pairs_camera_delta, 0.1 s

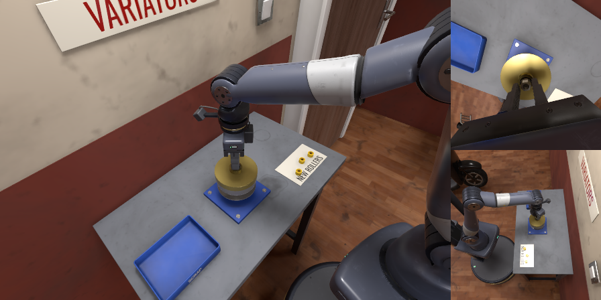R 27 28 639, 6 70 71, 5 -72 70, 27. Camera 631, -6 -70 -71

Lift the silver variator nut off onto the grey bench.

position x=+0 y=+0 z=+1 rotation rx=+1.4 ry=+20.6 rz=+21.1
